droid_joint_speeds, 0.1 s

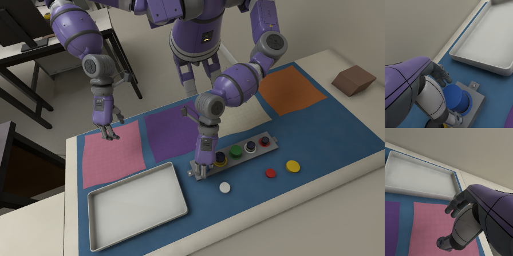R joints 59 124 -63 131 -133 34 -97, 328 -486 138, 0 1 -100, 84 -54 0, 50, tips 15 14 125, 24 79 126, 6 79 126, -10 40 66. L joints 99 -14 -85 58 42 -62 50, 544 -243 63, -1 0 -100, -87 49 1, 64, tips 15 -7 124, 24 -86 125, 6 -86 125, -10 -40 64. Torso joints 412. Base. Camera 773 -317 674, -52 13 -84, 37 93 -9

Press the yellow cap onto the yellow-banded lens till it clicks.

[0.00, 0.00, 0.00, 0.00, 0.00, 0.00, 0.00, 0.48, 0.000, 0.000, 0.000, 0.000, 0.000, 0.000, 0.000, 0.000, 0.000, 0.000, 0.000, 0.000, 0.00, 0.00, 0.00, 0.00, 0.00, 0.00, 0.00, 0.34, 0.000, 0.000, 0.000, 0.000, 0.000, 0.000, 0.000, 0.000, 0.000, 0.000, 0.000, 0.000, 0.000, 0.000, 0.000, 0.00]
